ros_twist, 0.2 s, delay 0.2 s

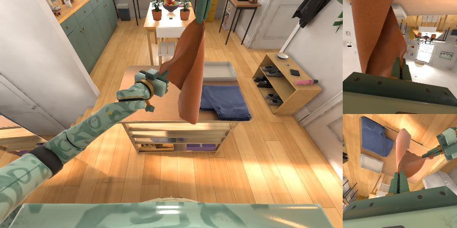R 575 -88 553, 27 1 -96, -58 80 -15, 3. L 560 28 368, 88 -43 -18, 45 89 7, 3. Base. Head 0 53. Camera 105 0 696, 61 0 -80, 0 -100 0

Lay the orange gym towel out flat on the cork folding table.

right_twist: {linear: {x: -0.048, y: -0.006, z: -0.027}, angular: {x: 0.04, y: 0.00, z: 0.15}}
right_gripper: {position: 0.006}
left_twist: {linear: {x: -0.034, y: 0.065, z: 0.018}, angular: {x: 0.37, y: 0.20, z: -0.29}}
left_gripper: {position: 0.001}
cmd_vel: {linear: {x: 0.000, y: 0.000}, angular: {z: 0.00}}
head: {pan: 0.00, tilt: 0.00}
